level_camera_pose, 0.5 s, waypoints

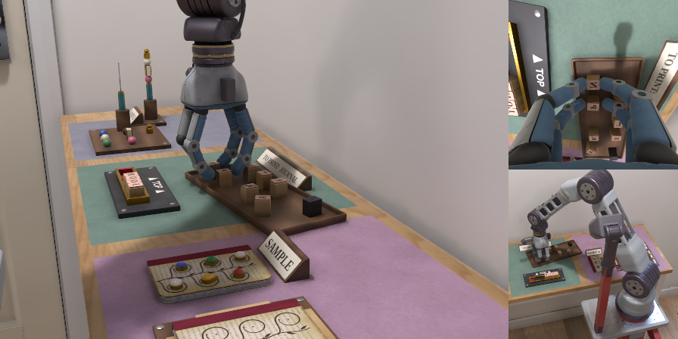R -60 257 833, 0 100 0, 87 0 49, 16, tips 18 -16 147, 18 16 145, -18 21 147, -18 -21 147. Camera 288, 0 30 95, 100 1 0
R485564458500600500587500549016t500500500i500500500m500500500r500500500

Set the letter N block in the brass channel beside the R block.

R485561458500600500587500549001t500507497i500493498m500499500r500501500
